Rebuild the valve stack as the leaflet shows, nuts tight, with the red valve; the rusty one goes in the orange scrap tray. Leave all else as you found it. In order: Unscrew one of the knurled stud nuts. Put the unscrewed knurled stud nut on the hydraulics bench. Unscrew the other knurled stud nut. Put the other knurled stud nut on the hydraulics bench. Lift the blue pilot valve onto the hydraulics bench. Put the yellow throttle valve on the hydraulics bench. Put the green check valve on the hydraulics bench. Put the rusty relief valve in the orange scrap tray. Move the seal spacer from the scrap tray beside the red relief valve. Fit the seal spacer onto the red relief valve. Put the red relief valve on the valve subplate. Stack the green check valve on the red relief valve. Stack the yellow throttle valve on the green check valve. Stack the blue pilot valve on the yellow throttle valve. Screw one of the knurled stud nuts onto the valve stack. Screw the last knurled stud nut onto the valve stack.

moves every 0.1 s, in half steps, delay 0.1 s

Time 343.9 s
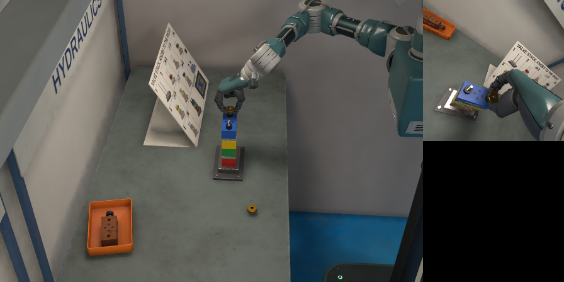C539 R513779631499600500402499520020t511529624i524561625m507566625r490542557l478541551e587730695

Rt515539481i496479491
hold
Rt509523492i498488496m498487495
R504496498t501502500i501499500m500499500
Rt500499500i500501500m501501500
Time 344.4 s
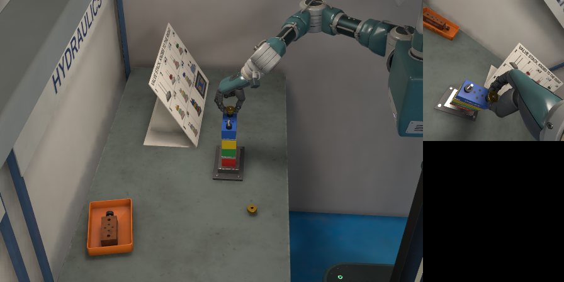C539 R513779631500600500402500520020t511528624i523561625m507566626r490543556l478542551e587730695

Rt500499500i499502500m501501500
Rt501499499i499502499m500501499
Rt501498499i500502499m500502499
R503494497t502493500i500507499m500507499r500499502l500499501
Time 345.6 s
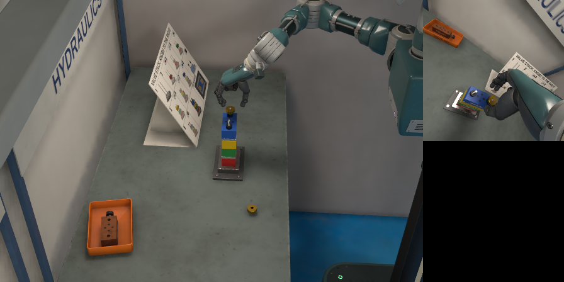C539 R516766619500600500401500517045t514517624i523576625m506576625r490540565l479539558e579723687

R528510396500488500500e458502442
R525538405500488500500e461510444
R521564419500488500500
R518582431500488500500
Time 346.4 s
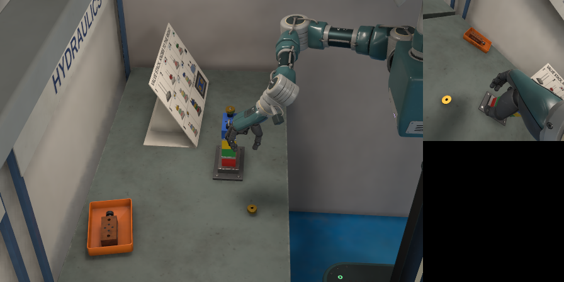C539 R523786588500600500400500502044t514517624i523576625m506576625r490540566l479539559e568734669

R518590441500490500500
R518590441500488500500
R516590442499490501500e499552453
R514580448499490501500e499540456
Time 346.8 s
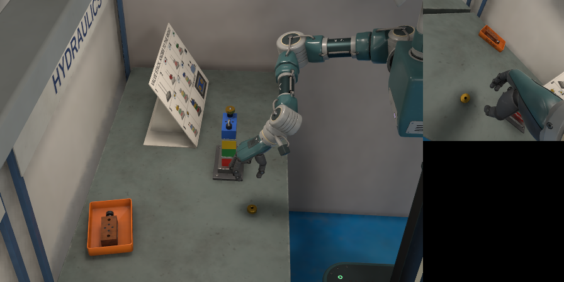C539 R526805576501600500400501494044t514517624i523576625m506576625r490540566l479539559e566744659

R510560461
R507536474500496500500
R505516488
hold
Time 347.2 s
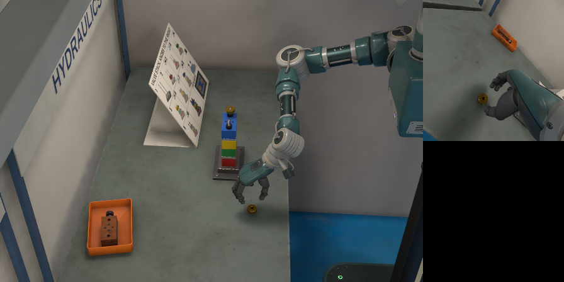C539 R528818567501600500401501490044t514517624i523576625m506576625r490540566l479539559e566751652

hold
hold
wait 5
R500502497
hold
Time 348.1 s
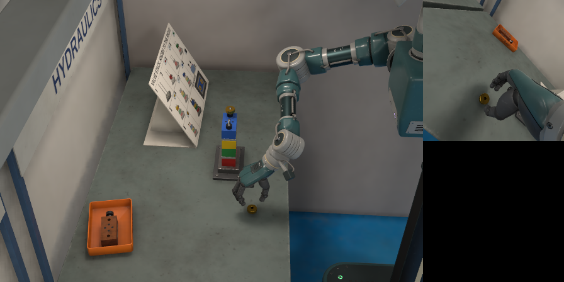C539 R528818567501600500401501489044t514517624i523576625m506576625r490540566l479539559e566751652

hold
hold
R503522497
R503544497
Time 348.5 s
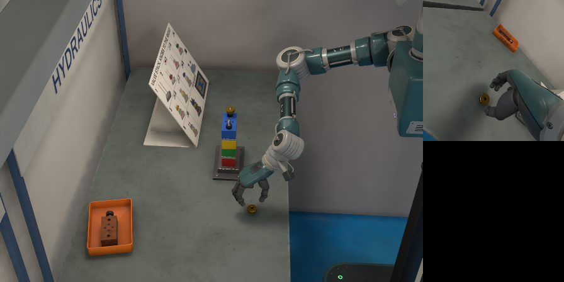C539 R528819567501600500401501489044t514517624i523576625m506576625r490540566l479539559e566752651

R503550497
R501536496
R503518497
hold
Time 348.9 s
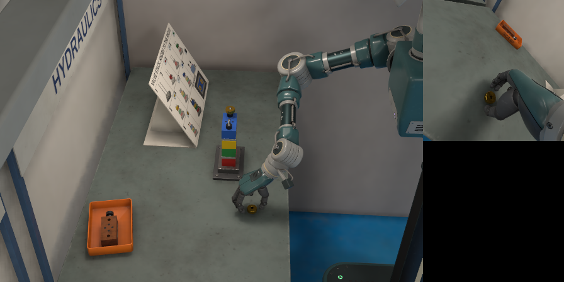C539 R528827567501600500401501489044t514517624i523576625m506576625r490540566l479539559e568757650

hold
hold
R501500499
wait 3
R503500500500498500500t501505500i500495500m500495500
hold
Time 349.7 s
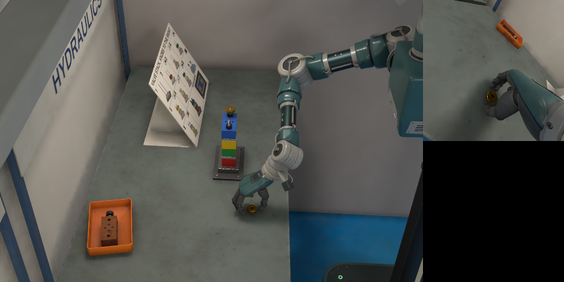C539 R528828567501600500401501489044t514517624i523576625m506576625r490540566l479539559e568757650

R503500500500498503500t500505500i500496500m500495500
Rt500504500i500496500m500495500
R504500498500500500500t500504500i500496500m500495500
Rt500504500i500496500m500495500
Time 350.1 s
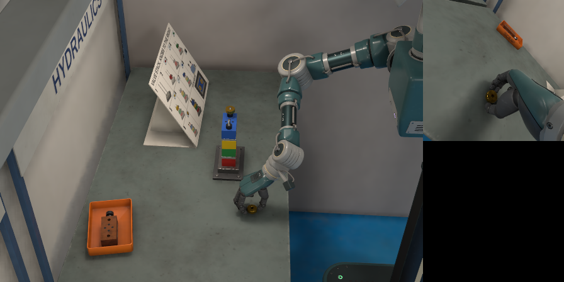C539 R528828567500600500401500488030t515524624i523569625m506568625r490540566l479539559e568757650

Rt500504500i500496500m500495500
Rt500504500i500496500m500495500
Rt500499500i500495500m500500499
R501498499t500507498i500498499m500497498r500500499
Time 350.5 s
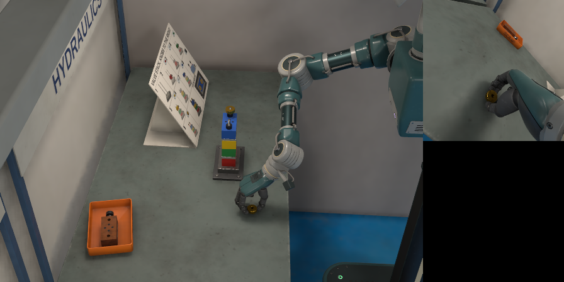C539 R528828567500600500401500488025t515525625i524566626m506565626r490540566l479539559e568757650

Rt501516496i499495498m500494497r500500497l501501498
Rt502519495i499494498m500492498
Ri499493498r500500497l501500497
R501496499i499491497m499491497r500500497l500500498
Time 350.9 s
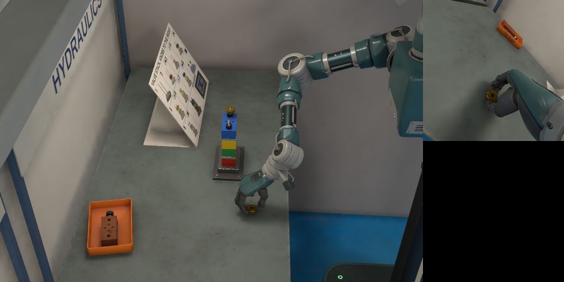C539 R528828567500600500401500488022t515528624i524566625m507565625r490540564l479539557e568757650

R501486499r500500497l500500498
R501470499t501517495r500500497l500500498e492478503
R500446503500498500500t501518495r500500497l501501498
R496424510500496500500l500501498
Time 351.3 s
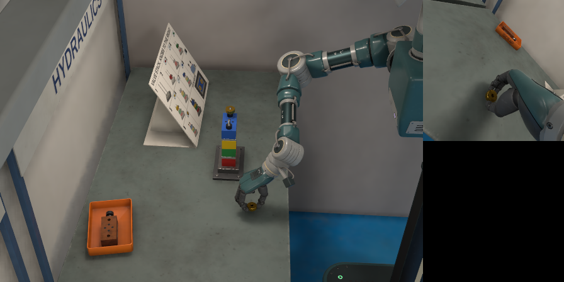C539 R528822567500600500401500488022t515528624i524565625m506564625r490540560l479540554e567753652

R490406526500490500500t501519494m500491496r500501497l500501498
R485396541500484500500e498432560
R483392549500482500500e502424564
R485392551500480500500i499491498r499501499l500501499e510426565
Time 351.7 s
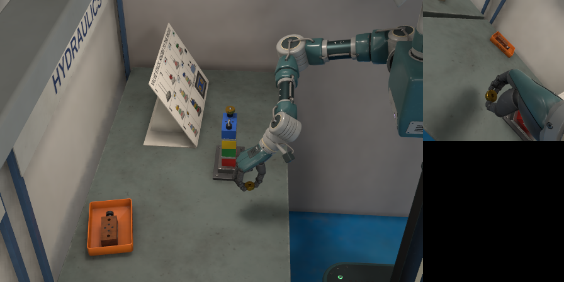C539 R525802575500600500402500478022t515528624i524565625m506564625r490541557l479540552e566741662

R485392551500480500500e517434563
R483394549500480500500e521436558
R479400557501480499500i498490497r500502499
R476408567501480499500
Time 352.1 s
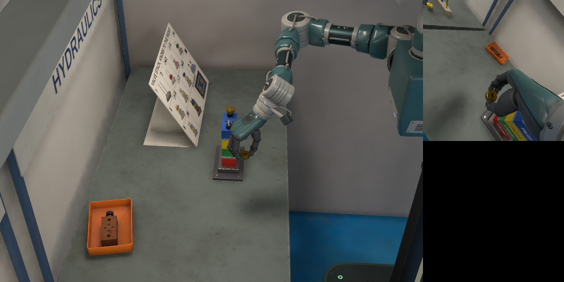C539 R522781586500600500406500465022t515528624i524565625m506564625r490542556l478541551e571727675

R472426582500480500500
R470442594500480500500
R468456600499482499500
R468464594500482500500
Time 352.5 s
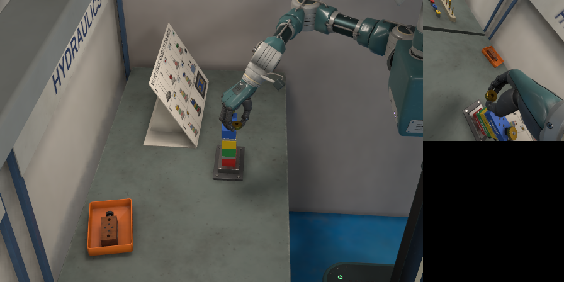C539 R516769602500600500411500454022t515528624i523565625m506564625r490543556l478541551e577723686

R476488569500486500500
R487512542e520504520
R497526516
R500522503501498501500
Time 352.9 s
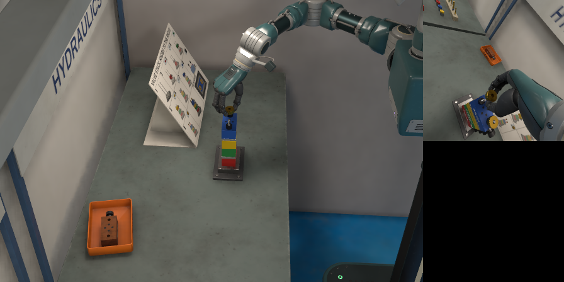C539 R512768616501600499415500447022t515528624i523565625m506564625r490543556l478541551e584723693

R503518497
R503516497
hold
R503504497
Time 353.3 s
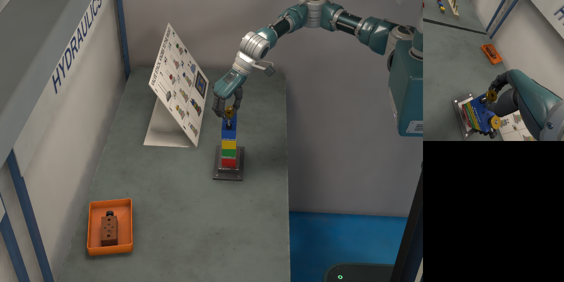C539 R511772616500600500416500446022t515528624i523565625m506564625r490543556l478541551e585724694

hold
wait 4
R503500500
R503502503
R503504503
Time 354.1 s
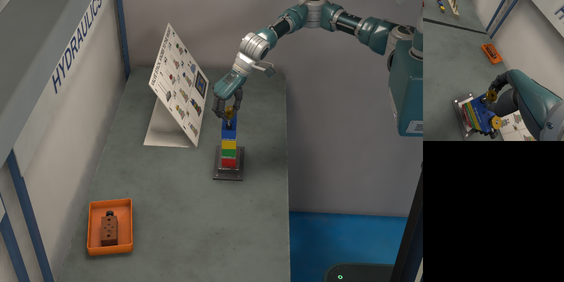C539 R511772616500600500416500446022t515528624i523565625m506564625r490543556l478541551e585725694

R501506501
R501506499
R501504499
R503504497
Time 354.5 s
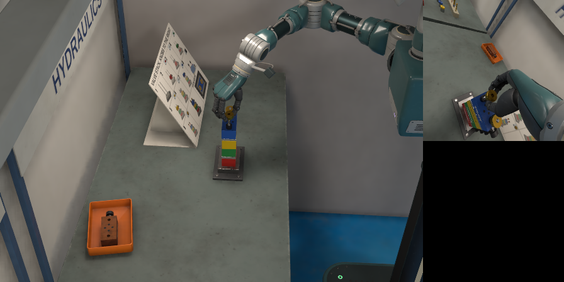C539 R511774617500600500416500446022t515528624i523565625m506564625r490543556l478541551e585725694

R503504497
R503504497
R503504497
R501504499
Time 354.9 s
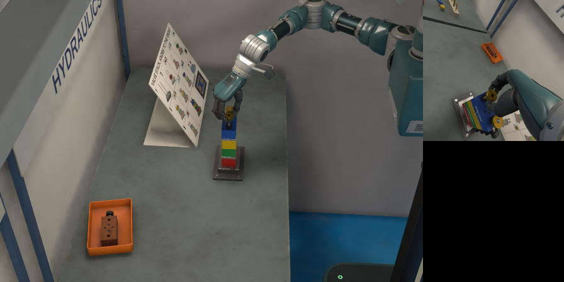C539 R511775616500600500416500446022t515528624i523565625m506564625r490543556l478541551e585726694

R501504499t500518494m500492497
R503506497
R503510497
R501512499
